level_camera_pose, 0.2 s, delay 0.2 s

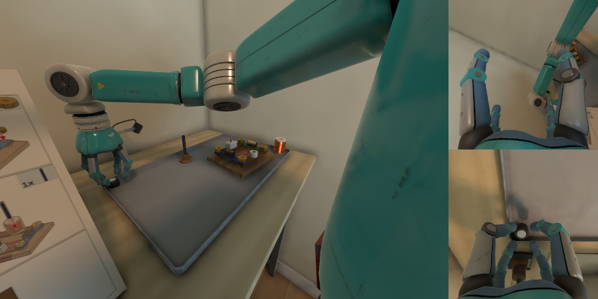R -286 216 321, -1 100 0, 13 1 -99, 34, tips 0 -24 123, 24 0 123, 0 24 123, -24 0 123. L -193 -173 86, 38 7 92, 88 29 -38, 126, tips 0 73 123, 73 0 123, 0 -73 123, -73 0 123. Base. Head -51 24. Camera 251, 0 41 91, 100 0 0
R428554330499600500513501401034t500500500i500500500m500500500r500500500 L452457272538507592588529462126t500500500i500500500m500500500r500500500 B500500500 E500500

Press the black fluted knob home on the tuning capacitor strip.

R429556330499600500513501401034 L452457271538507592588529462126 E501500
